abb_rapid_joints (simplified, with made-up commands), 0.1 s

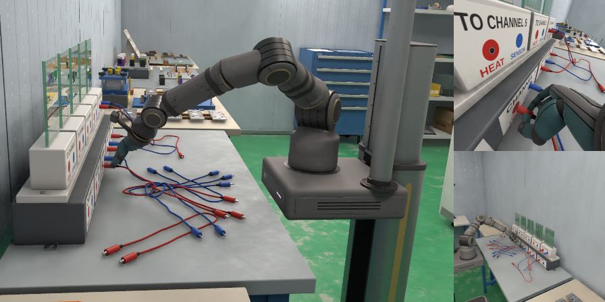R joints -51 56 -59 99 27 24 95, 593 -31 32, 53 16 -83, 2 -99 -17, 1, tips 16 30 90, 15 50 91, 6 38 52. Torso joints 537. Base. Camera 502 1275 439, -16 -95 -26, -99 15 5
MoveAbsJ [-50.9,55.9,-59.5,99.4,27.2,23.6,95.5], v10, fine, tool0;
g_MoveTo 1.3;
Set_thumb [15.7,29.8,89.8];
Set_index [15.1,49.8,91.4];
Set_middle [5.5,37.6,52.2];
Set_torso [536.7];
Set_base [0.0,0.0,0.0];

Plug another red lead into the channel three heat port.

MoveAbsJ [-52.8,59.2,-61.7,98.1,25.9,24.2,97.5], v150, fine, tool0;
g_MoveTo 0.0;
Set_thumb [19.5,47.7,78.8];
Set_index [19.1,32.8,80.4];
Set_middle [5.5,37.5,52.1];
Set_base [0.1,-0.1,0.0];
